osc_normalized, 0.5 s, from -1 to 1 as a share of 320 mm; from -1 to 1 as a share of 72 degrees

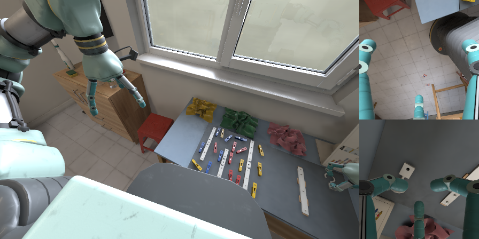R 435 -634 62, 1 -2 -100, 19 98 -2, 40, tips 0 -28 133, 24 14 132, -24 14 132. L 340 298 419, 0 0 -100, 0 -100 0, 142, tips 0 82 147, 71 -41 147, -71 -41 147. Base. Camera 99 20 679, 62 18 -76, 28 -96 0

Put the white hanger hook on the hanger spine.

[-0.010, -0.059, -0.032, -0.001, -0.001, -0.009, 0.44, 0.000, 0.000, 0.000, 0.000, 0.000, 0.000, 0.000, 0.000, 0.000, 0.000, -0.001, 0.000, 0.000, 0.000, 0.000, -1.00, 0.000, 0.000, 0.000, 0.000, 0.000, 0.000, 0.000, 0.000, 0.000, 0.000, 0.000, 0.000]
